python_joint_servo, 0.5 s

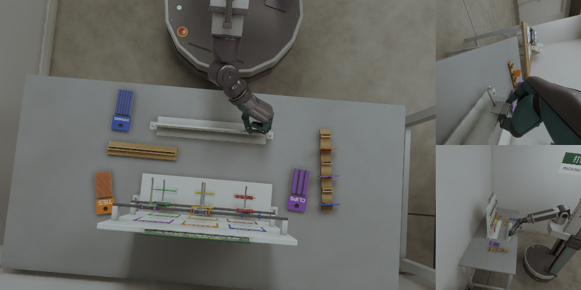R joints -15 62 34 64 -43 -147, 576 257 803, 63 18 -75, -27 96 0, 7, tips 14 31 122, 15 69 123, 6 36 85, -8 31 77, -18 32 69. Torso joints 702. Base. Camera 777 204 2066, -9 -3 -99, -34 94 0
arm.servo_j([-0.258, 1.089, 0.034, 1.117, -0.744, -2.573])
arm.gripper.move(0.007)
arm.move_thumb(0.014, 0.031, 0.122)
arm.move_index(0.015, 0.069, 0.123)
arm.move_middle(0.006, 0.036, 0.085)
arm.move_ring(-0.008, 0.031, 0.077)
arm.move_little(-0.018, 0.032, 0.069)
torso.move(0.702)
base.move(0.000, 0.000, 0.000)

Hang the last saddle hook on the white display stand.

arm.servo_j([-0.258, 1.099, 0.031, 1.108, -0.749, -2.560])
arm.gripper.move(0.000)
arm.move_thumb(0.016, 0.038, 0.120)
arm.move_index(0.016, 0.062, 0.122)
arm.move_middle(0.006, 0.033, 0.076)
arm.move_ring(-0.008, 0.029, 0.068)
arm.move_little(-0.016, 0.031, 0.061)
